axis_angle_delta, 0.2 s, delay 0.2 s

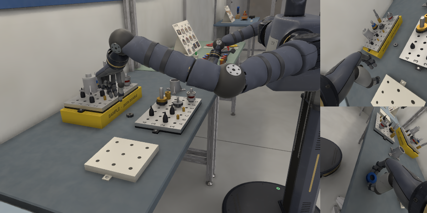R 322 -412 15, 0 0 -100, 51 86 0, 33, tips 15 24 124, 23 73 125, 6 72 125, -10 40 58, -21 40 53. L 690 300 191, 0 0 -100, -70 71 0, 31, tips 15 -23 124, 24 -69 125, 6 -70 125, -10 -40 66, -22 -39 59. Base. Camera 425 1098 504, 13 -91 -40, -99 -12 -4

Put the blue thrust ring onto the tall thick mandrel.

right position: 3.1 4.8 3.0; gripper: 1.8; thumb: 0.1 0.7 -0.2; index: 0.0 -0.4 -0.1; middle: 0.0 -0.3 -0.1; ring: -0.1 0.1 -0.2; little: 0.0 0.0 -0.1
left position: 0.0 0.0 0.0; thumb: 0.0 0.0 0.0; middle: 0.0 0.0 0.0; ring: 0.0 0.0 -0.1; little: 0.0 0.0 0.0
base: 0.0 0.0 0.0
